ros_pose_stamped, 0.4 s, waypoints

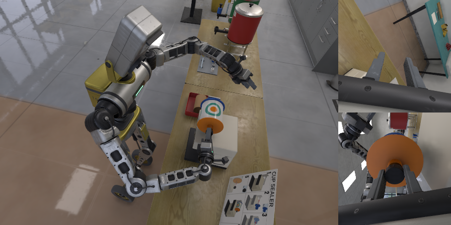R 475 18 320, -14 99 0, 27 4 -96, 35. L 604 321 424, 76 14 -64, 59 -57 57, 40. Base. Camera 449 -582 1134, -19 61 -77, 93 36 5
right_pose: {position: {x: 0.4747, y: 0.0180, z: 0.3201}, orientation: {x: -0.692, y: -0.148, z: -0.049, w: 0.705}}
right_gripper: {position: 0.0346}
left_pose: {position: {x: 0.6037, y: 0.3213, z: 0.4235}, orientation: {x: 0.790, y: 0.442, z: 0.401, w: 0.138}}
left_gripper: {position: 0.0398}
base: {forward: 0.0000, left: 0.0000, turn_left: 0.000}

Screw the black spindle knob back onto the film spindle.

right_pose: {position: {x: 0.4735, y: 0.0217, z: 0.3202}, orientation: {x: -0.688, y: 0.174, z: 0.268, w: 0.651}}
right_gripper: {position: 0.0000}
left_pose: {position: {x: 0.6027, y: 0.3212, z: 0.4240}, orientation: {x: 0.792, y: 0.442, z: 0.398, w: 0.142}}
base: {forward: -0.0001, left: 0.0000, turn_left: 0.000}
